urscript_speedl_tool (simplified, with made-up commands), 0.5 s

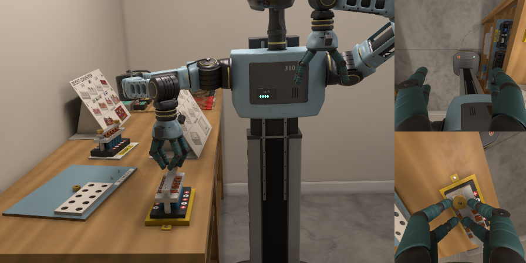R -101 416 1128, 0 100 0, 88 0 -47, 27, tips 19 -22 131, 19 21 131, -19 11 128, -19 -11 128. L 345 203 1197, 0 100 0, -100 0 9, 112, tips 19 66 131, 19 -66 131, -19 -66 131, -19 66 131. Base. Camera 1390, -1 28 96, 100 5 0

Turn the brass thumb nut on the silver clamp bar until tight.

right: speedl(in_tool([0.020, 0.034, -0.001, 0.01, 0.00, -2.22]), a=5)
right: rq_move(182)
right: set_thumb([0.000, 0.004, 0.001])
right: set_index([0.000, -0.003, 0.002])
right: set_middle([0.000, 0.010, 0.003])
right: set_ring([0.000, -0.009, 0.002])
left: speedl(in_tool([0.000, 0.000, 0.000, 0.00, 0.00, 0.00]), a=5)
left: rq_move(0)
left: set_thumb([0.000, 0.000, 0.000])
left: set_index([0.000, 0.000, 0.000])
left: set_middle([0.000, 0.000, 0.000])
left: set_ring([0.000, 0.000, 0.000])
set_base([0.000, 0.000, 0.000])
